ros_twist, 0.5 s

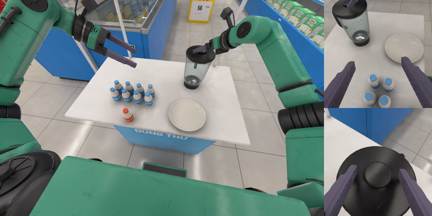R 680 -98 235, 66 41 -63, 53 -85 0, 72. L 485 183 286, 24 -76 -60, -96 -29 -1, 80. Camera 123 12 525, 54 9 -84, 16 -99 0

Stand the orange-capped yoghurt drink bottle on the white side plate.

right_twist: {linear: {x: -0.137, y: 0.032, z: 0.034}, angular: {x: 0.00, y: 0.00, z: 0.01}}
right_gripper: {position: 0.080}
left_twist: {linear: {x: -0.001, y: -0.001, z: 0.000}, angular: {x: 0.00, y: 0.00, z: 0.00}}
left_gripper: {position: 0.080}
